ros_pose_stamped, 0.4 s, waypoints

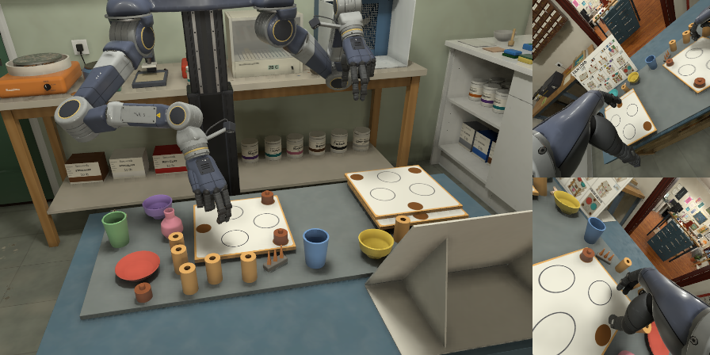R 527 -29 103, 0 0 -100, 95 32 0, 49, tips 15 15 124, 24 79 126, 6 79 125, -10 40 66, -22 39 60. L 300 381 300, 0 0 -100, -100 0 0, 96, tips 15 12 123, 23 -106 124, 6 -106 125, -10 -40 66, -21 -39 60. Base. Camera 1370 -43 649, -86 14 -48, 18 98 -3
right_pose: {position: {x: 0.5274, y: -0.0294, z: 0.1031}, orientation: {x: 0.583, y: 0.812, z: -0.002, w: 0.000}}
right_gripper: {position: 0.0489}
right_thumb: {thumb_x: 0.0150, thumb_y: 0.0148, thumb_z: 0.1242}
right_index: {index_x: 0.0242, index_y: 0.0789, index_z: 0.1258}
right_middle: {middle_x: 0.0064, middle_y: 0.0786, middle_z: 0.1253}
right_ring: {ring_x: -0.0097, ring_y: 0.0403, ring_z: 0.0659}
right_little: {little_x: -0.0215, little_y: 0.0390, little_z: 0.0596}
left_pose: {position: {x: 0.2999, y: 0.3807, z: 0.3003}, orientation: {x: 0.707, y: -0.707, z: 0.000, w: 0.002}}
left_gripper: {position: 0.0960}
left_thumb: {thumb_x: 0.0151, thumb_y: 0.0123, thumb_z: 0.1230}
left_index: {index_x: 0.0232, index_y: -0.1056, index_z: 0.1243}
left_middle: {middle_x: 0.0059, middle_y: -0.1062, middle_z: 0.1253}
left_ring: {ring_x: -0.0098, ring_y: -0.0397, ring_z: 0.0665}
left_little: {little_x: -0.0214, little_y: -0.0388, little_z: 0.0598}
base: {forward: 0.0000, left: 0.0000, turn_left: 0.000}

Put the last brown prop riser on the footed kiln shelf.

right_pose: {position: {x: 0.6079, y: -0.1204, z: 0.1050}, orientation: {x: 0.748, y: 0.664, z: -0.001, w: 0.001}}
right_gripper: {position: 0.0484}
right_thumb: {thumb_x: 0.0145, thumb_y: 0.0145, thumb_z: 0.1242}
right_index: {index_x: 0.0242, index_y: 0.0790, index_z: 0.1258}
right_middle: {middle_x: 0.0064, middle_y: 0.0784, middle_z: 0.1252}
right_ring: {ring_x: -0.0100, ring_y: 0.0410, ring_z: 0.0653}
right_little: {little_x: -0.0214, little_y: 0.0388, little_z: 0.0597}
left_pose: {position: {x: 0.2999, y: 0.3807, z: 0.3003}, orientation: {x: 0.707, y: -0.707, z: -0.001, w: 0.002}}
left_thumb: {thumb_x: 0.0150, thumb_y: 0.0121, thumb_z: 0.1231}
left_index: {index_x: 0.0231, index_y: -0.1057, index_z: 0.1242}
left_middle: {middle_x: 0.0060, middle_y: -0.1062, middle_z: 0.1253}
left_ring: {ring_x: -0.0098, ring_y: -0.0397, ring_z: 0.0663}
left_little: {little_x: -0.0211, little_y: -0.0384, little_z: 0.0605}
base: {forward: -0.0001, left: -0.0001, turn_left: 0.000}
